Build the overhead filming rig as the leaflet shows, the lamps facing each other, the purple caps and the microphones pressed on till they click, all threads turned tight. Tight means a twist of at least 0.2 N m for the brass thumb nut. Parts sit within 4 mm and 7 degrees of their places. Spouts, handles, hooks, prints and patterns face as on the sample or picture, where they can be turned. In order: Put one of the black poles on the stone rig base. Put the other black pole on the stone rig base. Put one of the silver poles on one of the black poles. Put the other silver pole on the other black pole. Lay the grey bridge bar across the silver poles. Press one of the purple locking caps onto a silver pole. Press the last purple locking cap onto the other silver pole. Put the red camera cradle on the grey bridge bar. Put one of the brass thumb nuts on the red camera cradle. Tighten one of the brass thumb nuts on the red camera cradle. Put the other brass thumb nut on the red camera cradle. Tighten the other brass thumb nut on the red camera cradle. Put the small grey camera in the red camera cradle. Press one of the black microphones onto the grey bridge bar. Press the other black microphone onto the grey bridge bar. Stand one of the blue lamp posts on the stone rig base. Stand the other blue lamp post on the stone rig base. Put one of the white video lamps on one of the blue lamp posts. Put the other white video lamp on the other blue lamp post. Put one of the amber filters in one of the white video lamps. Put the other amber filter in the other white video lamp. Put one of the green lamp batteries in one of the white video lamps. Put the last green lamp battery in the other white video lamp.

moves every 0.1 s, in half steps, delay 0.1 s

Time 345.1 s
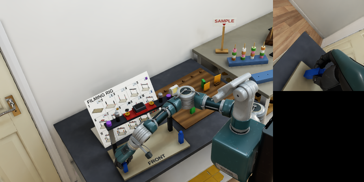C540 R445816481487598518412496453016t513530624i523560625m506561625r490543556l478542551e532765541

hold
R500508502
R500502502t503519495i499491497m500491497
R500502502t501506499i500497499m500497499
R502500500t499500500i500501500m500501500
R502500500t499499500
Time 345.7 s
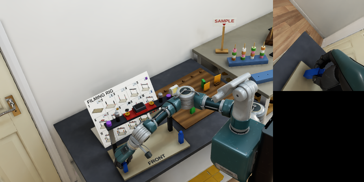C540 R445816481488598518412497453018t514528624i523561625m506561625r490543556l478542551e532765541

R502496500t499499500i500502500m500502500
R502474500t500498500i500502500m500502500
R502448500t500496500i500506500m500505500r500499501l500499501
R504436499t501497500m500505500r500499502
R509442502t501499500r500498506l500499504
R524440513500506500500r500499504l501498505e515460519
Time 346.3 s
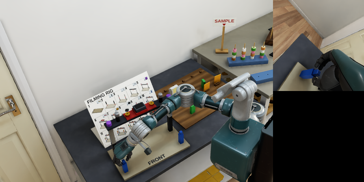C540 R445808481488598518412498453028t513524624i523567625m506567625r490542557l478541551e532761541

R542434523500512500500t501499500i501503500m500502500r500499507l501499506
R563424532500516500500t501498500m500503500r500499505l501500503
R575422540500520500500r500498503l500500503
R581422545500522500500i500501500r500500502
R581424545500524500500r500500501
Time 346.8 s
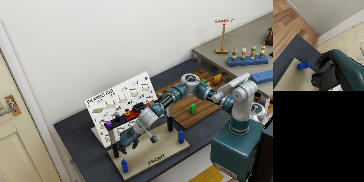C540 R457791488489598519407497462033t515523624i524571625m506571625r490540565l478539558e539750549

R581426545500524498500l501500501
R582426544500524498500e560446537
R583426546500524498500e564448534
R583426546500524500500
R584432550500526500500
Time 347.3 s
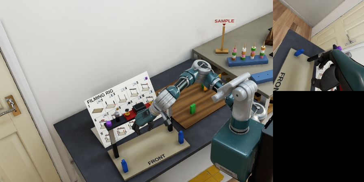C540 R477772499493598520402496482034t515523624i524571625m506572625r490540566l479539559e554738560

R583434554500526498500
R581440563501526498500
R578444568501526498500
R574452577500526498500e587484529
R571460584500526500500e591492528
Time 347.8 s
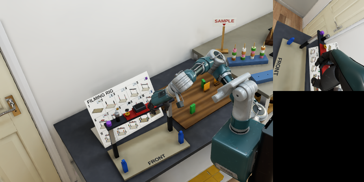C540 R498756515497598522400496504034t515523624i524571625m506572625r490540566l479539560e573730567

R565472591500524500500e591508528
R558484597500522500500e588520524
R545498604500522498500
R536512609502520500500
R528524610502518500500
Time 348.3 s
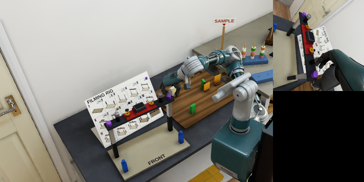C540 R514750539501598521403496524034t515523624i524571625m506572625r490540566l479539560e595732574

R522532610502516500500
R520536608500518500500
R517540607500518500500e555536505
R515544607502518500500
R513546606502518501500
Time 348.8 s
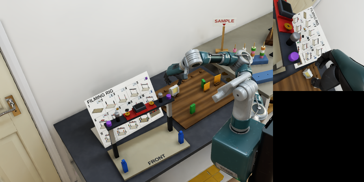C540 R520758567505598520408496539034t515523624i524571625m506572625r490540566l479539560e610743577

R510550604502520501500
R510552602500522502500
R508558601500522500500
R505562600502522500500
R502566596502524501500
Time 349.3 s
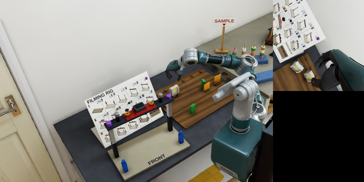C540 R522771595508598519417496555034t515523624i524571625m506572625r490540566l479539560e617751578

R503570592502524501500e500522502
R502576586502526501500e490518502
R502584578502528501500
R500594562502530501500
R499594546500530500500
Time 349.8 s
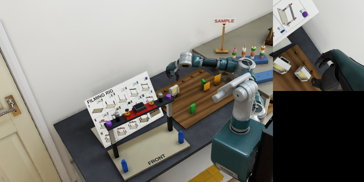C540 R523790618512598518431495572034t515523624i524571625m506572625r490540566l479539560e616757579

R499580523500524500500
R497556507502514500500
R500528498502506501500
R499510496
hold
